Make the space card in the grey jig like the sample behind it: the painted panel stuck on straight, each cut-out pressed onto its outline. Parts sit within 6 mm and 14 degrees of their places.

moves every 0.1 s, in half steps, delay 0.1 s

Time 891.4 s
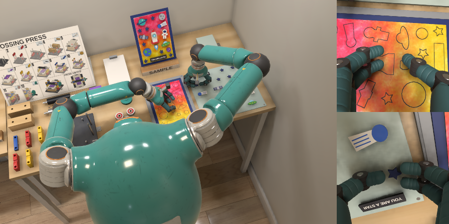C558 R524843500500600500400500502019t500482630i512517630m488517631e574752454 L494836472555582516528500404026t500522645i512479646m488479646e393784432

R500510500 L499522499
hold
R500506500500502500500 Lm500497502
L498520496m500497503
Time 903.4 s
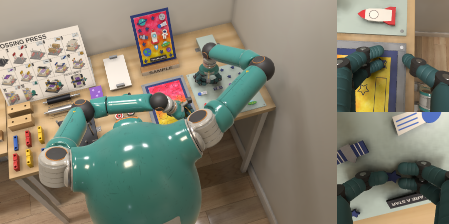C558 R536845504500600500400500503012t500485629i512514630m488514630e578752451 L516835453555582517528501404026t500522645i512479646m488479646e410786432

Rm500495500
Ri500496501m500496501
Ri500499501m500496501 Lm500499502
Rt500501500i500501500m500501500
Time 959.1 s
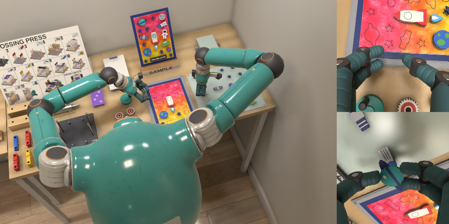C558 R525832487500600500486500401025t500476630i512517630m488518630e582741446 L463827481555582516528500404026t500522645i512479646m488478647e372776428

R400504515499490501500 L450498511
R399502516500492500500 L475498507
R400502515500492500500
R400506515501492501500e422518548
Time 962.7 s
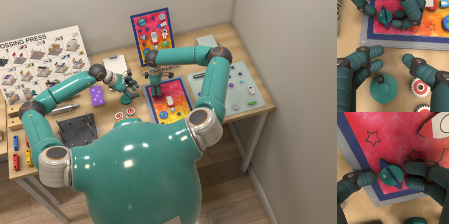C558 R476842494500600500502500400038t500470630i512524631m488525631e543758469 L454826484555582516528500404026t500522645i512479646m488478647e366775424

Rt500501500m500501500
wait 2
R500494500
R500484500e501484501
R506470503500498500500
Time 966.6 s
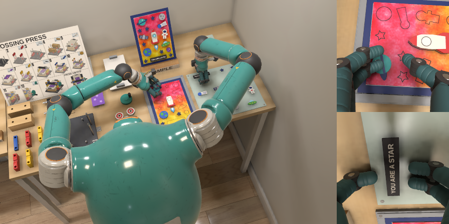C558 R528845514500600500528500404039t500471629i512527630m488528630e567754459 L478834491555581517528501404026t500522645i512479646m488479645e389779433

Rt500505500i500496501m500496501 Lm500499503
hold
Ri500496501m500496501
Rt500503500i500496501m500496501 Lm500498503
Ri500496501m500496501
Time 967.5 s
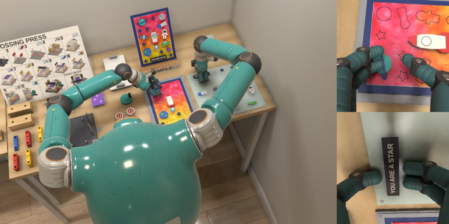C558 R528845514500600500528500404025t500478629i512520630m488520630e568754459 L478834491555581518528502404025t500522645i512479646m488480646e389779433

Rt500503500i500495500m500495500
Rt500504500i500495500m500495500 Lm500496503
hold
Rt500499500i500502501m500496501
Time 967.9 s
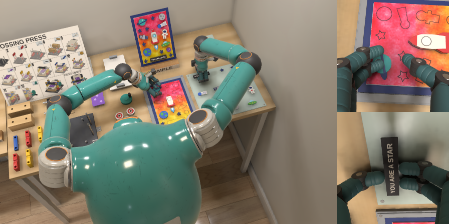C558 R528845514500600500528500404017t500481629i512515630m488515630e568754459 L478834491555581518528502404025t500522645i512479646m488480646e389779433

Rt500500499i500499500m500499500 Lm500495503
Rt500502498i500498499m500499499
Rt500504498
R501502501t500505498i500497499m500498499 L503514497
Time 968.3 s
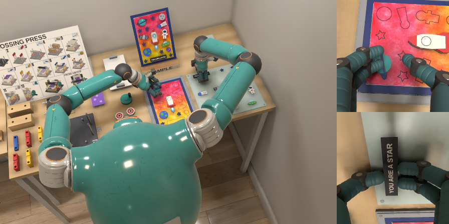C558 R528845514500600500528500404016t500481629i512514630m488513630e568754459 L478834491555581518528502404025t500522645i512479646m488480646e389779433

R501496501t500504499m500498500 L501504496
R500488500 L503492497m500494503
R499482501i500497499m500497499 L501482499
R500484500 L500480500m500499500
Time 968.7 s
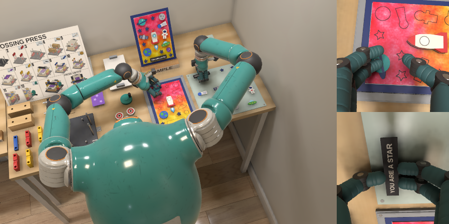C558 R528844514500600500528500404015t500482629i512514630m488514630e568754458 L478833491555582516528500404027t500522645i512479646m488477649e389778433

R500492500 Lm500503498
L500500500m500504497
Lm500503498
hold
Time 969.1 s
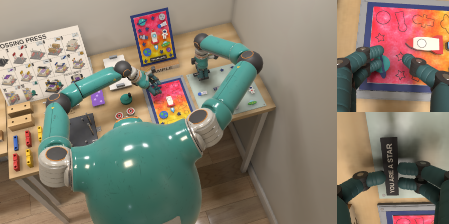C558 R528841514500600500528500404015t500482629i512514630m488514630e568753458 L478831491555582516528500404027t500522645i512479646m488477648e389777434

hold
R500504497
hold
R501504499
R501504499
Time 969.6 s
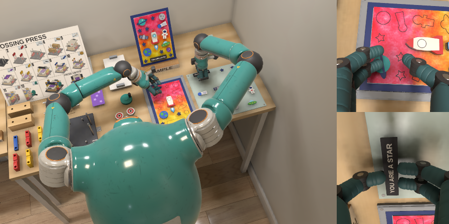C558 R528841514500600500528500404015t500482629i512514630m488514630e568753458 L478831491555582516528500404026t500522645i512479646m488479647e389777434

hold
hold
R497480492 L497498476
R492458482 L493494451
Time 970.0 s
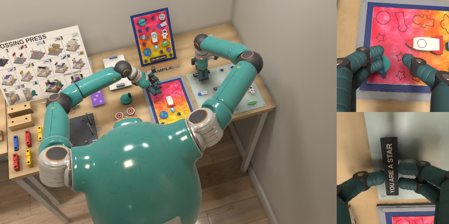C558 R528842514500600500528500404015t500482629i512514630m488514630e569753458 L478831491555582516528500404026t500522645i512479646m488479647e389777434

R477452457t500503499 L491490427
R463464431 L487490410
R455480416 L487488402499502499500
R452494410t500503499i500497500e512484490 L487490402
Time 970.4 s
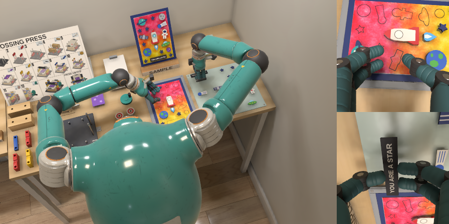C558 R523833505500600501528501404015t500482629i512513630m488513630e573747455 L476829477555582517528500404026t500522645i512479646m488479647e379777431

R450502409e504488496 L490490401
R452502410 L488488406
R452502410 L491490424
R452504407 L495494446
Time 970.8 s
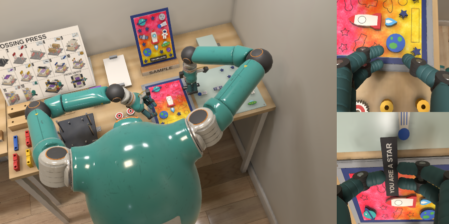C558 R513832486500600501528501404015t500482629i512513631m488513630e575744453 L473826456555582516528500404026t500522645i512479646m488479647e369777425

R452506407 L497498473
R452510410
R452514410
R455514413
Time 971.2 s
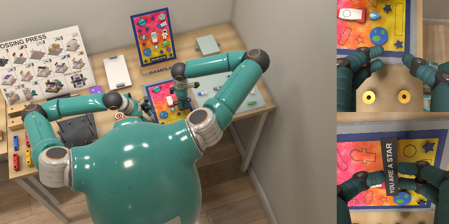C558 R503833466500600501528501404015t500482629i512513631m488513630e572747456 L473825449555582516528500404026t500522645i512479646m488479647e367778424

R466512431497500500500
R475510453
R486506477
R495502493
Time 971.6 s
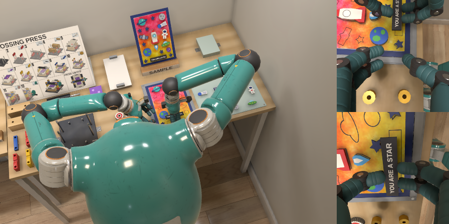C558 R495835451500600500528500404015t500482629i512513631m488513630e566753460 L473825449555582516528500404026t500522645i512479646m488479647e367778424

hold
hold
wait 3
R500498503
hold
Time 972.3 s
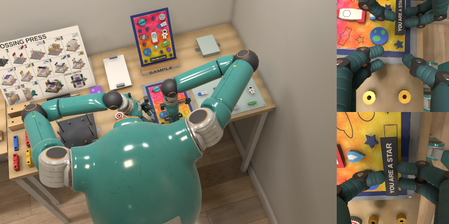C558 R494836450500600500528500404015t500482629i512513631m488513630e565753460 L473826449555582516527500404026t500522645i512479646m488479647e367778424

R500500500
hold
Rt500503499i500497497m500498499
R503508500501500501500
R507516501503500500500
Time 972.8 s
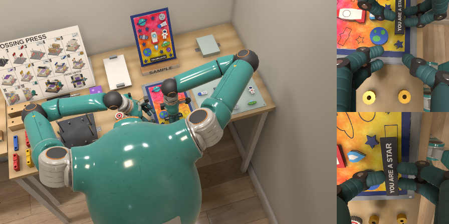C558 R494836450500600500528500404015t500482630i512513630m488513630e565753460 L473826449555582516527500404026t500522645i512479646m488479647e367778424

R510518501503500500500
R510518501e506502497
R508518500503500503500i500498500
R507516501504500501500
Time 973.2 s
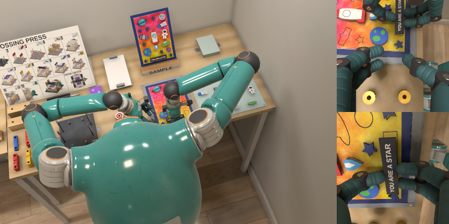C558 R496839451499600502528502404014t500482630i512513629m488513630e566754459 L473826449555582516527500404026t500522645i512479646m488479647e367778424

R506514500
R503510500
hold
R500502500
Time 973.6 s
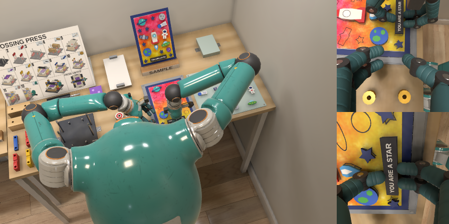C558 R497842451499600503528503404015t500482630i512513630m488513630e567756459 L473826449555582516527500404026t500522645i512479646m488479647e367778424

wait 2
Rt500502499i500498499m500498500
Rt500501500i500499500m500499500
Rt500499500i500501500m500501500
Rt500498500i500502500m500502500
